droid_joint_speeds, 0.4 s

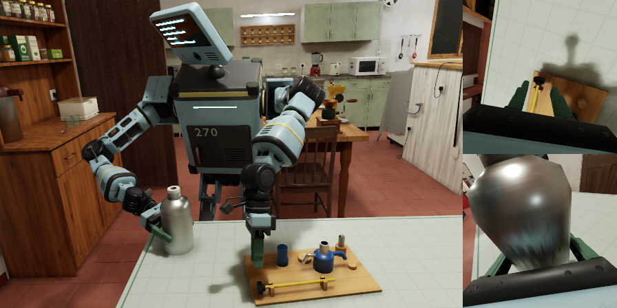R joints 69 46 -79 100 132 -11 101, 502 -60 64, 37 88 -30, 92 -39 0, 96. L joints 129 15 -144 71 -69 37 -30, 671 201 99, 34 0 -94, -91 -24 -33, 44. Torso joints 440. Base. Camera 1352 264 610, -94 -16 -31, -16 99 -4

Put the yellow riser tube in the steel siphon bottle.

[0.00, 0.00, 0.00, 0.00, 0.00, 0.00, 0.00, 0.27, -0.04, 0.00, 0.02, -0.03, -0.05, 0.02, 0.00, 0.60, 0.000, 0.000, 0.000, 0.000]
